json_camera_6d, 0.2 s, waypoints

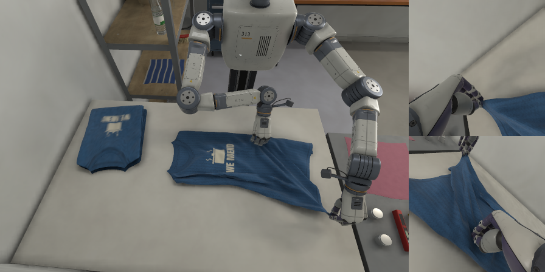R 267 23 946, 2 54 84, -8 84 -54, 0, tips 13 48 121, 21 53 126, 3 50 124, -13 52 122, -29 54 111. L 464 285 727, 2 54 84, 7 -84 54, 0, tips 15 -42 125, 22 -52 126, 4 -48 126, -12 -47 122, -28 -49 109. Base. Camera 1641, -2 -54 -84
{"right": {"position": [0.267, 0.023, 0.946], "rotation": [0.997, 0.052, -0.060, -0.077, 0.841, -0.536], "gripper": 0.000, "thumb": [0.013, 0.048, 0.121], "index": [0.021, 0.053, 0.126], "middle": [0.003, 0.050, 0.124], "ring": [-0.013, 0.052, 0.122], "little": [-0.029, 0.054, 0.111]}, "left": {"position": [0.464, 0.285, 0.727], "rotation": [-0.997, -0.048, 0.059, 0.073, -0.839, 0.539], "gripper": 0.000, "thumb": [0.015, -0.042, 0.125], "index": [0.022, -0.052, 0.126], "middle": [0.004, -0.048, 0.126], "ring": [-0.012, -0.047, 0.122], "little": [-0.028, -0.049, 0.109]}, "base": [0.000, 0.000, 0.000]}

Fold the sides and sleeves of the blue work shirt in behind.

{"right": {"position": [0.262, 0.011, 0.928], "rotation": [0.997, 0.053, -0.057, -0.075, 0.842, -0.534], "gripper": 0.039, "thumb": [0.015, 0.016, 0.125], "index": [0.021, 0.076, 0.127], "middle": [0.003, 0.073, 0.127], "ring": [-0.013, 0.074, 0.122], "little": [-0.027, 0.080, 0.110]}, "left": {"position": [0.464, 0.285, 0.727], "rotation": [-0.997, -0.048, 0.059, 0.073, -0.839, 0.540], "gripper": 0.000, "thumb": [0.021, -0.083, 0.101], "index": [0.019, -0.028, 0.114], "middle": [0.005, -0.036, 0.118], "ring": [-0.012, -0.047, 0.122], "little": [-0.028, -0.049, 0.109]}, "base": [0.000, 0.000, 0.000]}
